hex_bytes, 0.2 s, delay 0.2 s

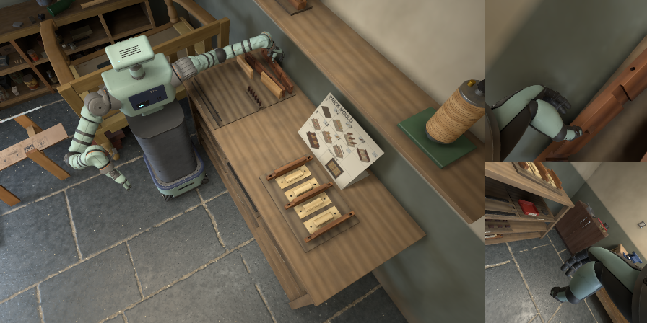R -560 1244 586, 0 100 -1, 75 0 -67, 32, tips 13 17 104, 18 62 105, 3 62 105. L 223 1281 1484, 0 100 0, -92 0 -39, 36, tips 13 -15 105, 18 -64 106, 3 -64 105. Base. Camera 1388, 0 87 50, 100 0 0

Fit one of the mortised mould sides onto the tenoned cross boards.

80080080080080080099B8008008008008008008008008008048008048008008008D2800800800800800800800800800800800800
